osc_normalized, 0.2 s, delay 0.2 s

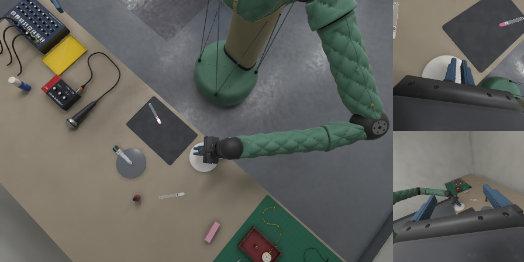R 674 -128 538, 23 97 -7, 97 -23 -3, 110. L 694 364 63, 43 -45 -78, -73 -69 0, 12. Camera 773 435 1071, -14 -13 -98, -72 69 1

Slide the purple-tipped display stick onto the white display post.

[0.000, -0.003, 0.000, 0.000, 0.000, 0.000, -1.00, -0.015, 0.054, -0.044, 0.000, 0.000, 0.000, 1.00]
